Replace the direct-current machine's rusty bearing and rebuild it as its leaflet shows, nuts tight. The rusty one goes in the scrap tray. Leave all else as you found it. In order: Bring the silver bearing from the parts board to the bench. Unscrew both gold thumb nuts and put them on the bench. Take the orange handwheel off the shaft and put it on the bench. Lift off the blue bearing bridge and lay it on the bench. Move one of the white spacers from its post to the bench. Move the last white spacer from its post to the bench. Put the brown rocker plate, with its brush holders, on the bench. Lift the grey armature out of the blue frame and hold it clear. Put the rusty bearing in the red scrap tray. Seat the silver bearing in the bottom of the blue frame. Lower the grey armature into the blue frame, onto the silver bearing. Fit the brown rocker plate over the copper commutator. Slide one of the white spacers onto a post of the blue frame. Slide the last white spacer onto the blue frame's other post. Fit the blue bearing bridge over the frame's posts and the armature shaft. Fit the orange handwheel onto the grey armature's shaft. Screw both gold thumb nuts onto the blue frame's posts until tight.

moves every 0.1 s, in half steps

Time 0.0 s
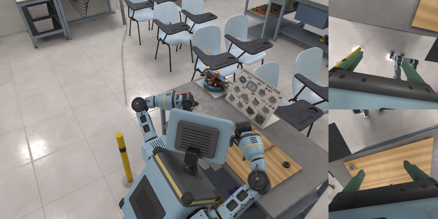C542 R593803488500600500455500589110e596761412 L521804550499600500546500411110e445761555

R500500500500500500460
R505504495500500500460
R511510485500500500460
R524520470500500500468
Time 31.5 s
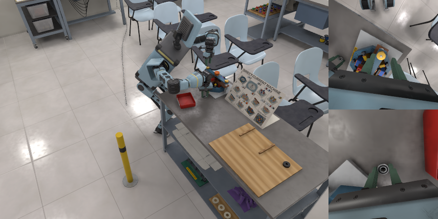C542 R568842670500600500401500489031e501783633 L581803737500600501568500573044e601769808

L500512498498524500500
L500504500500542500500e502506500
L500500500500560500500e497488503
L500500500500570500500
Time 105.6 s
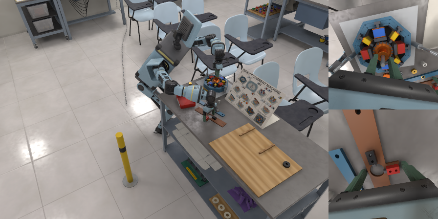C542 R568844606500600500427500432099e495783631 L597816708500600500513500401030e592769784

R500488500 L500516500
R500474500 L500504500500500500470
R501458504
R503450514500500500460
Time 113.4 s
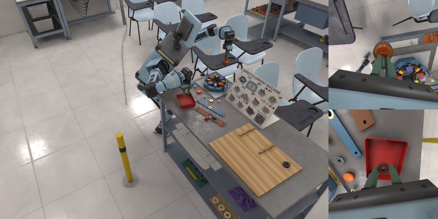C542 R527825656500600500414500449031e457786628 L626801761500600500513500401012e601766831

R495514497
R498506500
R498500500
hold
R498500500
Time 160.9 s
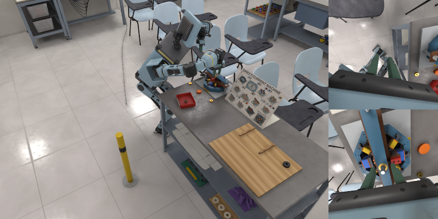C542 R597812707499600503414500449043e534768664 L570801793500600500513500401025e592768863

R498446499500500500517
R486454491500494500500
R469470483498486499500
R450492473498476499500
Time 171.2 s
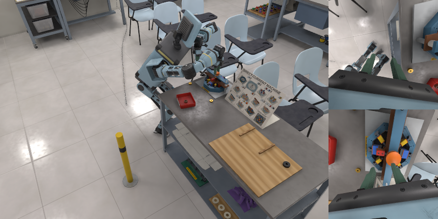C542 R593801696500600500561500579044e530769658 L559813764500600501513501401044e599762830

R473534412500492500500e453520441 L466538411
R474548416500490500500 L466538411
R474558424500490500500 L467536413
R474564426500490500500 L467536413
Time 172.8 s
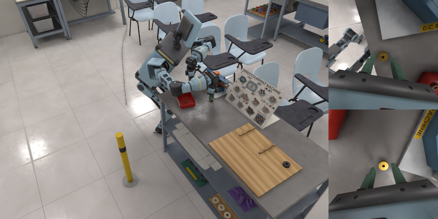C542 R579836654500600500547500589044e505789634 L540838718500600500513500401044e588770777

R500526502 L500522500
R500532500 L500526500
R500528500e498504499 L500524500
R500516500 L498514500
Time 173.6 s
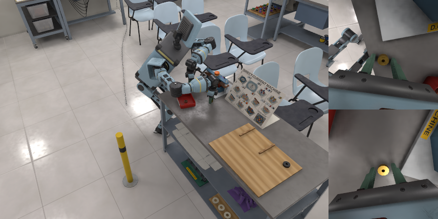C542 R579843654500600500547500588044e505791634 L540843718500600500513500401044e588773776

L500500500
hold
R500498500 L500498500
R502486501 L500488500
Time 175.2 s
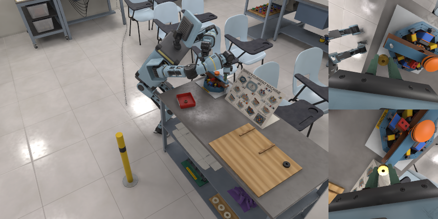C542 R610802678500600500516500599027e537771667 L573807731500600500568500427027e595756806

R525500519500494500500 L548460519500476500500
R514518505 L533482510500484500500
R504524501 L517504504502492500500
R500516500 L507520502
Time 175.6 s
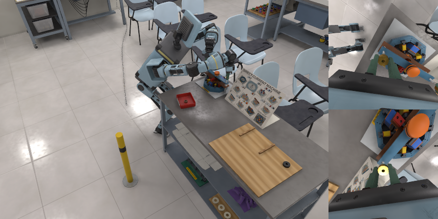C542 R613804680499600500513500599027e540772671 L581803734500600500577500436027e595755810

L500524502
L499516502
L500504500
hold
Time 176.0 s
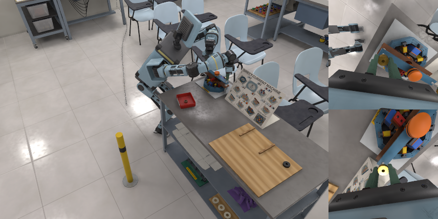C542 R613805680500600500513500599027e540772671 L581806735500600500577500436027e596757810

hold
R498508500 L500506498
R496516499 L501514498
R498522499 L502520500
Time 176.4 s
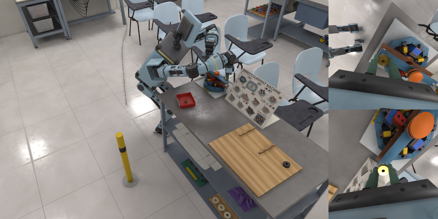C542 R613807680500600500513500599027e540773669 L581808734500600500577500436027e596758810

R500526498 L500522500
R500522500 L500522500
R500516500 L500516500
R498508500
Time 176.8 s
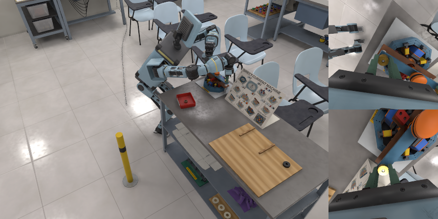C542 R613811680500600500513500599027e539776667 L581812735500600500577500436027e597759810

hold
hold
R500504500500530500500 L501506498500532500500e502504501
R500504500500564500500 L501506498500566500500
R500504500500588500500 L501506498500588500500
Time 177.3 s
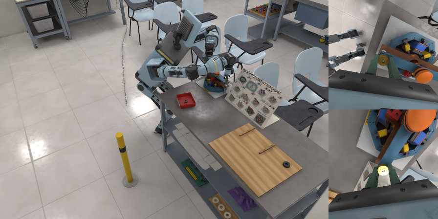C542 R613811680500600500536500593027e539776667 L581812734500600500559500420027e598761810

R500504498500602500500 L502506500500602500500e512526497
R498504499500610500500 L502506500500610500500
R498504499500612500500e497492497 L502506500500612498500
R498504499500610500500 L502506500500608498500
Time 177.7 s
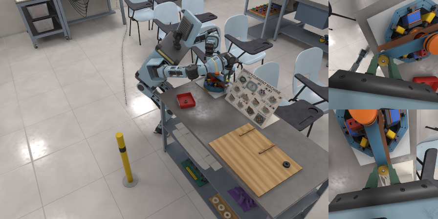C542 R613811681500600500587499549027e539774667 L581812734500600500494500400027e600766809

R498504499500610500500 L502506500500610500500e509528496
R498504499500610500500 L502506500500610500500
R498504499500610500500 L502506500500610498500e507524496
R498504499500610500500 L502506500500610498500
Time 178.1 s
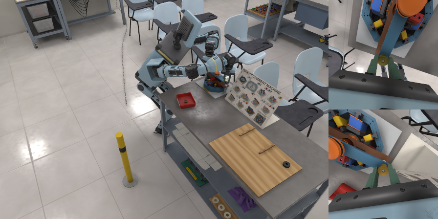C542 R613811681501600500591500458027e539774667 L581812734500600500416500446027e602771807

R498504499500610500500 L502506500500610498500e505520495
R498504499500610500500 L502506500500610498500
R496504499500610500500 L502506500500610498500
R496504499500612500500 L502506500500612498500e505524495
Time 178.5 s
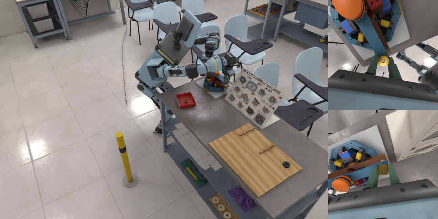C542 R613811680501600500531500405027e539773668 L581812734500600500403500526027e603776806

R496504499500612502500e494490499 L502506500500610498500
R496504499500610502500 L502506500500610498500
R496504499500610502500 L502506500500610498500e503518495
R496504499500608502500 L502506500500608498500e499494504
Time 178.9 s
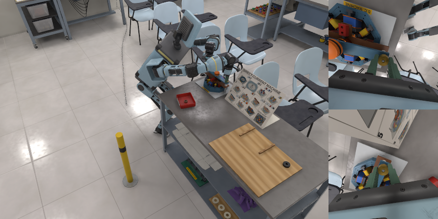C542 R613811680501600500450500414027e538771668 L581812734499600501454499589027e603780805

R496504501500606502500 L502506500500606498500e499490506
R496504501500606502500 L502506500500608498500
R496504501500610500500 L502506500498610499500e504512501
R496504501500608500500 L502506500498608499500e501498506
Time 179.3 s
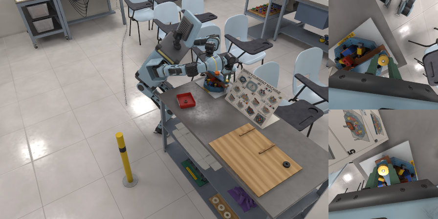C542 R613811680500600500403500477027e538770668 L581812734499600501533500594027e603779805

R496504501500606500500 L502506500498606499500e499496502
R496504501502606500500 L502506500500606498500
R498504500502608500500 L502506500500608498500e504518499
R498504500500598502500e498500500 L502506500500598498500e499488506
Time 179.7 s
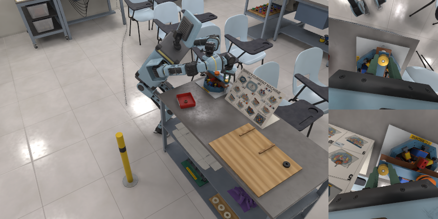C542 R613811680501600500411501546027e538769668 L581812734500600500587500550027e603780805

R498504500500582502500 L502506500500582498500e495466514
R498504500500550500500 L502506500500552498500
L502506500500522500500
R498504500500504502500
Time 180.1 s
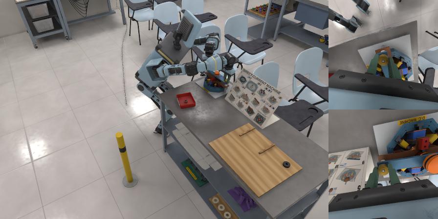C542 R613812680500600500444500583027e538769669 L581812734500600500600500501027e603776806

hold
hold
R498504500500470502510 L502504500500470500510e499492504
R498504500500438502500 L502506500500438500500
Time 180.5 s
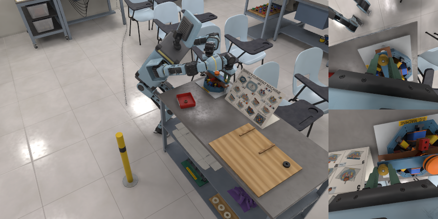C542 R613812680500600500437500578030e538769669 L581812734500600500600500510031e603775806

R498504500500414500500 L502504500500414500500e496480507
R500500500500400500500e500502498 L500500500500400500500
R500498500500392500500 L500498500500392500500
R500500500500390500500 L500498500498390500500
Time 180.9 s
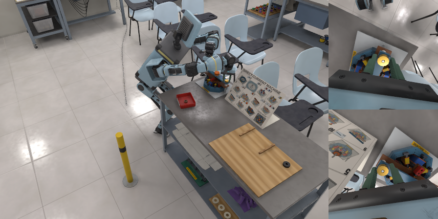C542 R613812680500600500404500527037e538769668 L581813734500600500575500566037e602771808

R500502500500390502500 L500500500500390500500e493478506
R500500500500392502500 L500500498500392502500
R500500500500392500500 L500498500500392502500e491474504
R502498500500392500500 L500498500500392500500
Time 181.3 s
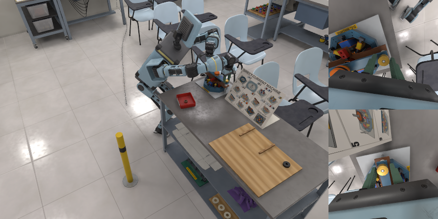C542 R613812680500600500422500438037e538771668 L581813734500600500490500600037e600766809

R500500500500392500500 L498500500500392500500e491476504
R500500500500392500500 L500500500500392500500
R500500498500392500500 L500500500500392502500e487470505
R500500500500392500500 L500500500500392502500
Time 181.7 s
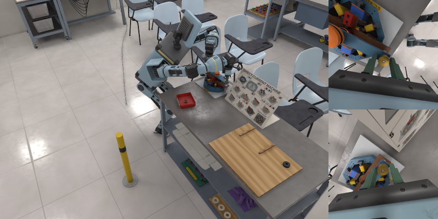C542 R613812680500600500493500400037e538773667 L581813734500600500420500560037e598760810

R500500500500390500500 L500498500500390500500
R500500500500390500500 L500498500500390500500e484470504
R500500500500392502500 L498500500500392500500
R500500500500392502500 L498500500498392500500e482470502
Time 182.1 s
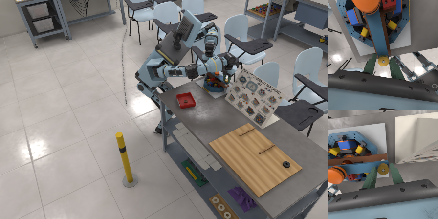C542 R613812680500600500569500428037e539774667 L581812734500600500402500481037e594754810

R500500500500390500500 L500500500499392502500e480468503
R500498500500390500500 L500500500500390502500
R500498500500390500500 L500500500500390500500e475466498
R500500500500392500500 L500500500500392500500
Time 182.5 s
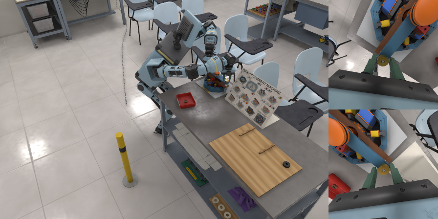C542 R613812680500600500600500504037e539775667 L581812734500600500449500414037e589747811

R500500500500396500500 L500498500500396502500e490488500
R500500500500400502500 L502498500499400502500e498498500
R500500500500400502500 L502500500500400500500e500498502
R500500502500402500500 L500500500500402500500e500500500
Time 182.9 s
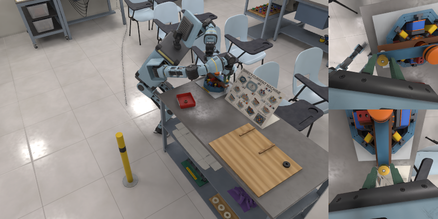C542 R613811680500600500568500573037e539775667 L581812734500600500524500403037e588745811

R500500500500410500500 L498500500500410500500e511514502
R500502500500420500480 L500500500500422500480e521526503
R500500500500444500500 L502500500500444500500e521526501
R500500500500472500500 L500500500500472500500
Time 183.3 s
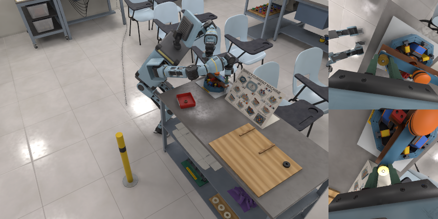C542 R613812680500600500517500599027e539776667 L581812735500600500573500432028e591749811

R500500500500510500500 L500500498500506500500e518530500
R500500500500550500500 L500500498500540500500e536560497
R500500500500580500500 L501500498500570500500e537568493
R500500498500598500500 L502500500500590500500
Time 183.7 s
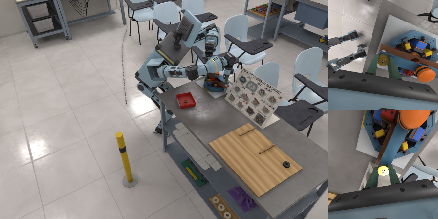C542 R613812681500600500546500589027e539776667 L581812734500600500554500416027e597759810

R500500498500606500500 L502500500500602500500
R500500498500608500500e498492500 L502500500500606498500
R500500498500610500500 L502500500500606498500
R499500496500610500500 L502500500500606500500e506514499
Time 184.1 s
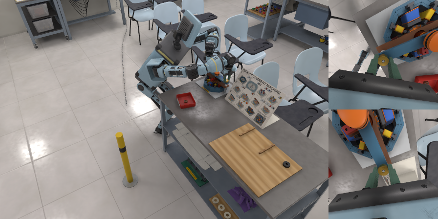C542 R613812681500600500596500527027e539774667 L581812734500600500479500402027e600766809

R499500496500610500500 L502500500500606498500
R497500497500610500500 L502500500500606498500e505516497
R497500497500610500500 L502500500500606498500
R497500497500608500500 L502500500500604498500
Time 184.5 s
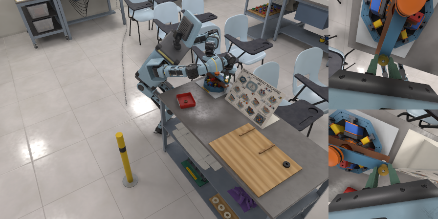C542 R613812681500600500585500447027e539774668 L581812734500600500415500447027e601769808

R495500497500610500500 L502500500500606498500e505518497
R495500497498610500500 L502500500500606498500
R495500497498608500500 L502500500500604498500
R496500499500608500500 L502500500500604498500e500502500
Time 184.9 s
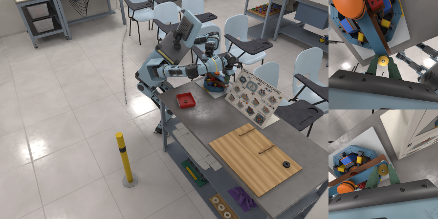C542 R613812680501600500517500402027e539773668 L581812734500600501403499523027e602774806

R494500499500610500500e496488499 L502500500498606499500e501492504
R494500499500610502500 L502500500498606499500
R494500499500610502500 L502500500500604498500e502506500
R494500501500610502500 L502500500500604498500e499492504
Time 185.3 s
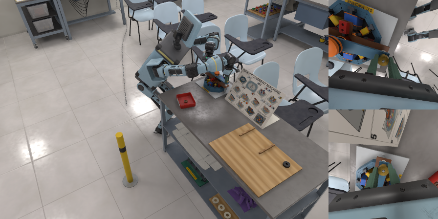C542 R613812680501600500446500416027e538771668 L581812734499600501441499580027e602774806

R494500501500608502500 L502500500498604499500e499494504
R494500501500608502500 L502500500498606499500e500502500
R496500501500608502500 L502500500498606499500e502508500
R497500503500610500500 L502500500498606499500e499494502
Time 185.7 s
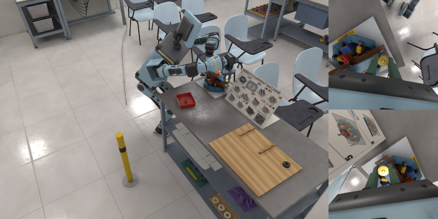C542 R613812680500600500400500493027e538770668 L581812734499600501526499597027e602774806

R497500503500608500500 L502500500498606499500e499492504
R497500503502608500500 L502500500498606499500e500500502
R499502502502600500500 L502500500498604499500
R499502502500586500500 L502500500498604499500
